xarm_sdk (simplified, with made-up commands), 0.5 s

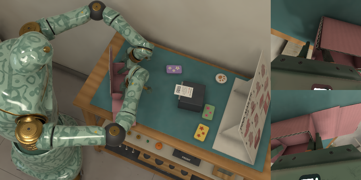R 494 -10 38, -34 4 -94, -12 -99 0, 3. L 500 158 44, -56 11 -82, -15 -99 -3, 42. Base. Camera 437 -708 1358, 8 48 -87, 99 -14 1
right.set_servo_cartesian([493.9, -9.8, 38.5, -179.8, 19.9, -6.9])
right.set_gripper_position(19)
left.set_servo_cartesian([499.9, 158.4, 44.3, -177.7, 35.1, -7.5])
left.set_gripper_position(323)
base.move(0.0, 0.0, 0.0)

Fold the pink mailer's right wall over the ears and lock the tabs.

right.set_servo_cartesian([494.0, -9.7, 35.0, -179.9, 19.9, -7.0])
right.set_gripper_position(1)
left.set_servo_cartesian([500.9, 159.8, 44.9, -177.3, 35.4, -7.2])
left.set_gripper_position(52)
base.move(0.0, 0.1, 0.0)
